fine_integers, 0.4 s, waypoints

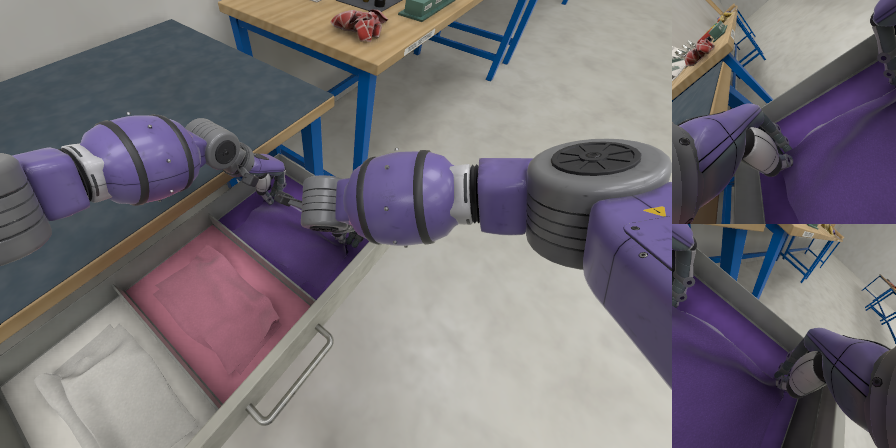R 518 26 736, -10 5 -99, 88 -45 -11, 0, tips 16 44 123, 22 53 127, 3 50 125, -12 47 122. L 612 201 736, -10 5 -99, -86 49 12, 1, tips 15 -40 123, 21 -55 125, 4 -56 125, -13 -50 122. Base. Head 6 54. Camera 166 7 1278, 58 6 -81, 10 -99 0
51829,2633,73621,-25967,-15847,883,0,1590,4356,12274,2177,5337,12652,324,5003,12484,-1245,4747,12152,61203,20141,73580,15474,-26567,-1496,61,1541,-3984,12332,2122,-5494,12514,396,-5595,12494,-1278,-5014,12173,0,0,0,1008,9493

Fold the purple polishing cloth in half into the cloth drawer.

53195,1688,72594,-25992,-15453,1012,0,1832,6342,11371,1942,3538,11893,442,4286,12082,-1245,4741,12152,63114,19109,72518,15053,-26756,-1781,0,1840,-6190,11315,1956,-4109,11983,396,-4898,12176,-1279,-5008,12174,19,-9,1,1003,9492
